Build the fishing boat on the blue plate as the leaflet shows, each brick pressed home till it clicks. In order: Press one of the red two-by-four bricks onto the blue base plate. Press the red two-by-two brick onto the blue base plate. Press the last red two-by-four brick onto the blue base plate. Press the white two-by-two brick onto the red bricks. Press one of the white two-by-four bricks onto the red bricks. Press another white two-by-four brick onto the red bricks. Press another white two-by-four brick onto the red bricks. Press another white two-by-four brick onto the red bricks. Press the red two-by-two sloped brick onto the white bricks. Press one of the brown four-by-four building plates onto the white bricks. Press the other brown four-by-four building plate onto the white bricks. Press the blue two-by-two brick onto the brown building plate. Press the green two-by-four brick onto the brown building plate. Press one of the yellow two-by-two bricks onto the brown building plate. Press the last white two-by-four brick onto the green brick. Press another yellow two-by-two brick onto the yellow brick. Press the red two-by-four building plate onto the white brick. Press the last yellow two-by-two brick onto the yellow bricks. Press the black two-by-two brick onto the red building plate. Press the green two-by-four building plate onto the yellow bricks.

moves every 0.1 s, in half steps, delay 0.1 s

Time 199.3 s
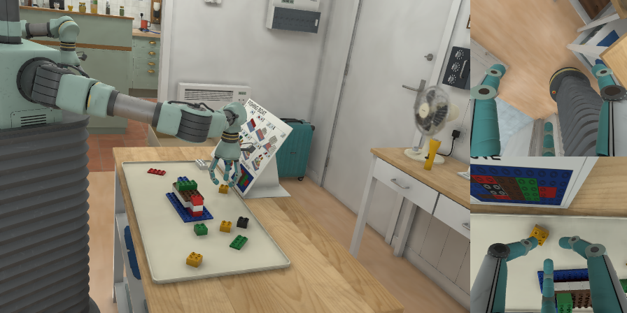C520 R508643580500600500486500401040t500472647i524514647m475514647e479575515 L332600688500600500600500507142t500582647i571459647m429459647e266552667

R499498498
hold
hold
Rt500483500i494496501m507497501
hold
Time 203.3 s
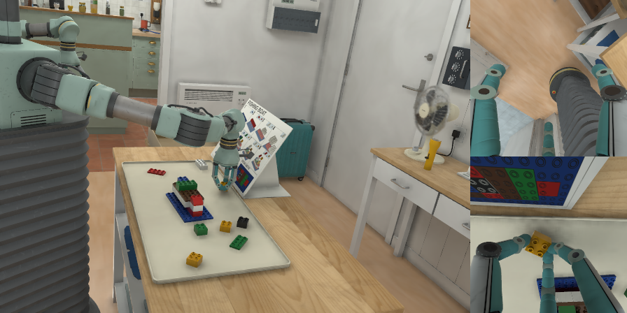C520 R507647580500600500485500401017t500460646i505502647m495502647e479578516 L332600688500600500600500507142t500582647i571459647m429459647e266552667

R470414457500530500500
R460430442500540500500
R453450433498546501500
R450466430498548501500
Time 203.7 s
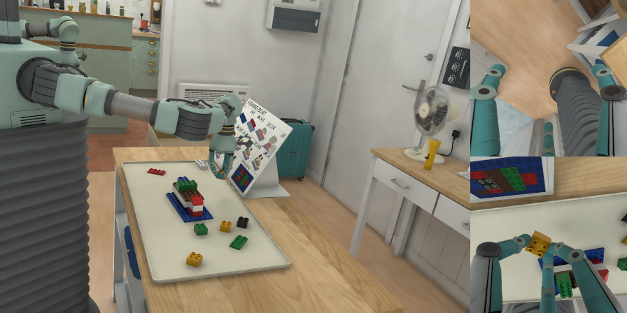C520 R501633571501600500465500406017t500460646i505502647m495502647e479571504 L332600688500600500600500507142t500582647i571459647m429459647e266552667

R450476430500548503500
R450482430501550502500
R450486430500550500500
R450490430498550501500
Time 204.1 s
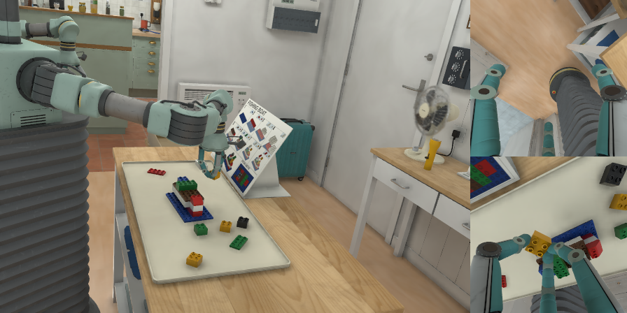C520 R494630561500600500443500418017t500460646i505502647m495502647e478570494 L332600688500600500600500507142t500582647i571459647m429459647e266552667

R450492430498548501500
R450494430498548501500
R454498434500544500500
R458500442500540500500
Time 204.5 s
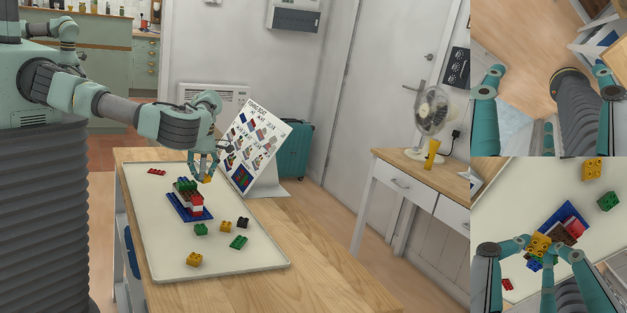C520 R485629548500600499421500439017t500460646i505502647m495502647e473568479 L332600688500600500600500507142t500582647i571459647m429459647e266552667

R466504452500532500500
R473506463498526501500
R481510474498518501500
R486512483498512501500
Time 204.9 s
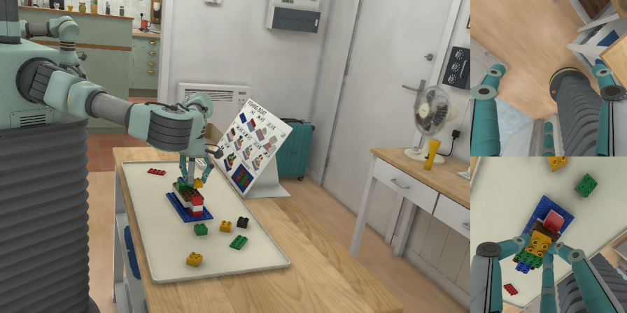C520 R480630542500600499412500452017t500460646i505502647m495502647e470567473 L332600688500600500600500507142t500582647i571459647m429459647e266552667

R492512491
R496512495
hold
hold
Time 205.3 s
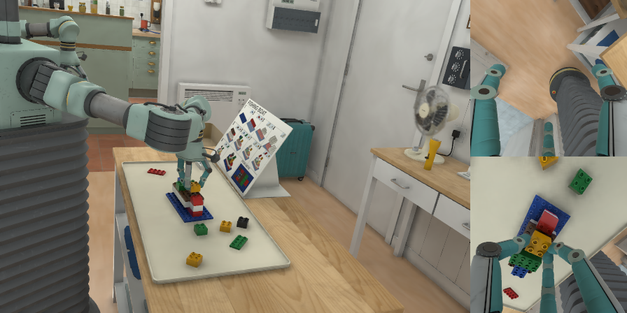C520 R479632541500600499410499456017t500460646i505502647m495502647e470567472 L332600688500600500600500507142t500582647i571459647m429459647e266552667

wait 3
R497504503
R497510505
R497516505498500501500
R498518501
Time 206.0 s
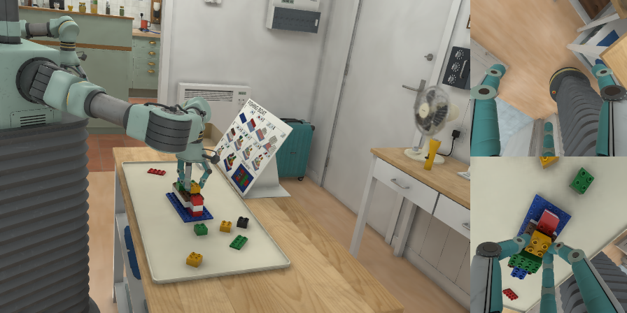C520 R479634541500600499411499455017t500460646i505502647m495502647e470568473 L332600688500600500600500507142t500582647i571459647m429459647e266552667

R499514496
R502510493
R501508494
R499508496
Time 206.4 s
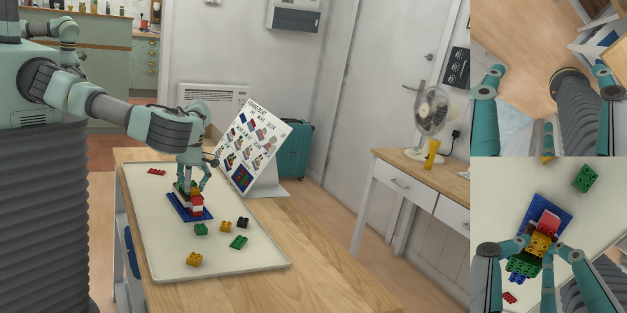C520 R479636541499600498410498455017t500460646i505502647m495502647e470569473 L332600688500600500600500507142t500582647i571459647m429459647e266552667

hold
R499502498
hold
hold
hold
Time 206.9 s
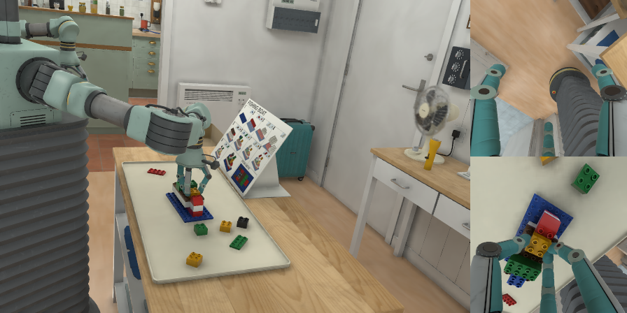C520 R479638541499600498410498455017t500460646i505502647m495502647e470569473 L332600688500600500600500507142t500582647i571459647m429459647e266552667

R497508497
R499516496498500501500
R498522494
R497526493498500504500
R497522493
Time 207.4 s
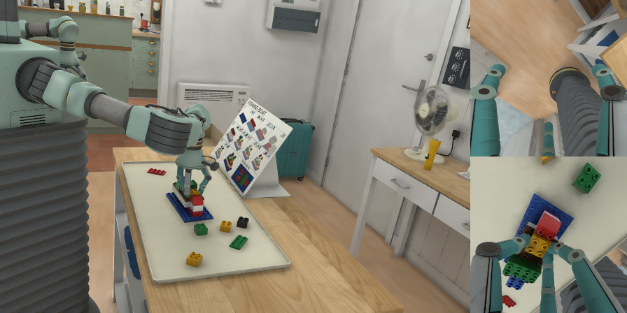C520 R479639541499600498410499455017t500460646i505502647m495502647e470570473 L332600688500600500600500507142t500582647i571459647m429459647e266552667

hold
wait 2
R499510496497500503500t500513497i483491488m517491488
R500500497498500501500t500499500i499500500m501500500
R502498499t500499500i501501500m499501500
